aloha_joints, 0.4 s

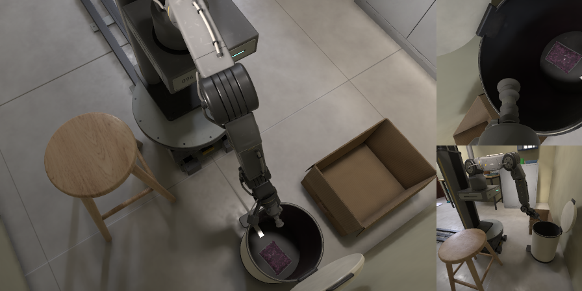R joints 10 82 10 91 -5 -39 -145, 625 -1 415, 74 5 -67, -44 -72 -54, 40. Torso joints 286. Camera 680 -253 1472, -33 20 -92, 52 86 0
[0.181, 1.435, 0.166, 1.581, -0.090, -0.688, -2.531, 1.00, 0.286]

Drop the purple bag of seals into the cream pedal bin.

[0.229, 1.246, 0.180, 1.902, -0.085, -0.813, -2.553, 1.00, 0.285]
